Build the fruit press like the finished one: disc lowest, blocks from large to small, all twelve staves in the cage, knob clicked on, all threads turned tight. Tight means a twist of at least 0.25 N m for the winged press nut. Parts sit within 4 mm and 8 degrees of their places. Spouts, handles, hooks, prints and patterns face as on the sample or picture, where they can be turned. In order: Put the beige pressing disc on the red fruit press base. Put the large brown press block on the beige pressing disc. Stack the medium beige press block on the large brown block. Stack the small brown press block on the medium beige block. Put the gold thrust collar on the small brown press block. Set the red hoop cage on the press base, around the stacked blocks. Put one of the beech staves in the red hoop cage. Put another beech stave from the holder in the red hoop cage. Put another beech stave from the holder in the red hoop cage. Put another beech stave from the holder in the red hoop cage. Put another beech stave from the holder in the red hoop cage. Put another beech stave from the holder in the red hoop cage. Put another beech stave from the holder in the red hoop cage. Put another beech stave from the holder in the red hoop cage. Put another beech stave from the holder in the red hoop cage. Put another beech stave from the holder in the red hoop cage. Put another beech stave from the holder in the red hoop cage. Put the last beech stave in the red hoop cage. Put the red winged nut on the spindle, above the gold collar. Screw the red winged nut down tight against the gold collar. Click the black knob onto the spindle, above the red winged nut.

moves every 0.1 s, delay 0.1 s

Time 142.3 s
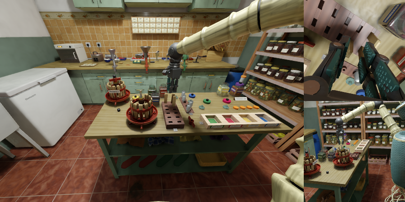C532 R534577403500600500474500597027e597480309 E491533

R524523503500517500500
R515528501500512499500
R507528500500506499500e498505507
R501520500e500505507
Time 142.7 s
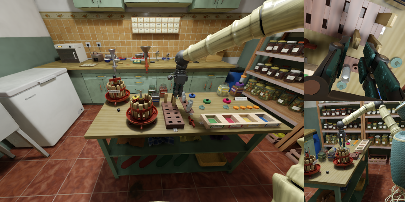C532 R543587404500600500495500600027e598481309 E491533

R500511500500501500473
R500504500
R499501500
R499500500
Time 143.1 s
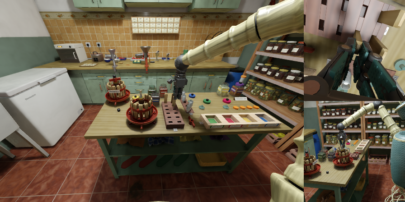C532 R544592405500600500497500600009e598482311 E491533

hold
hold
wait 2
R500491500
R500480500
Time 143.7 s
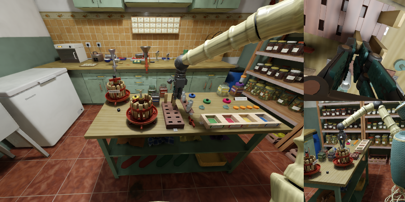C532 R543592404500600500497500600009e598482311 E491533

R499465499500499500500e503493488
R498453499500497500500e505492485
R497449499500492500500e505493486
R494448499500486500500e504495488
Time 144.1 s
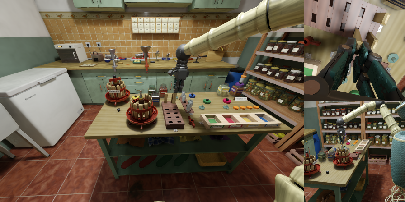C532 R543575404500600500493500600009e599479306 E491533

R483453497500483500500e498495493
R472459495500483499500e491494498
R460470492500483499500e484495503
R453481491499484500500e480496506
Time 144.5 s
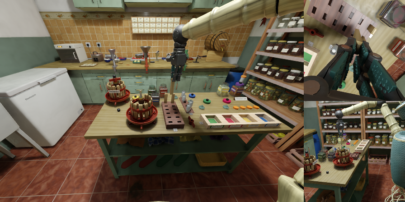C532 R534556403501600501469499595009e598477302 E491533

R450489491499484500500e478497509
R448493490500483500500e477498511
R446494489500483501500e476499511
R447493490500483501500e475499511
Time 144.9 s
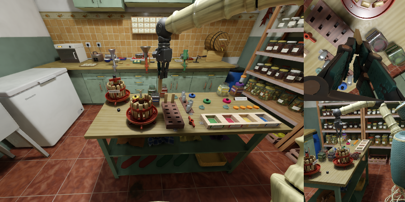C532 R512551398501600500446500584009e589475306 E491533

R447493490500483501500e474500512
R447495490500483500500e473501512
R448494490500484500500e471502512
R449497490500484501500e471503512
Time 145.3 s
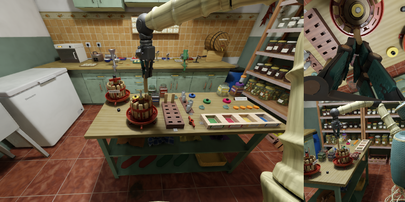C532 R489548394501600501426500568009e576475311 E491533

R454509491500484501500e475505514
R463522493500485501500e480508516
R479526496500490501500e490508513
R492523498500495500500e497507508
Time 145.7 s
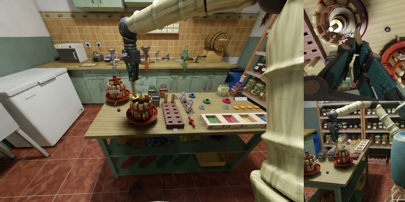C532 R471554391501600500413500549009e565477317 E491533

R500512499e501503504
Re502501501
hold
R500500500
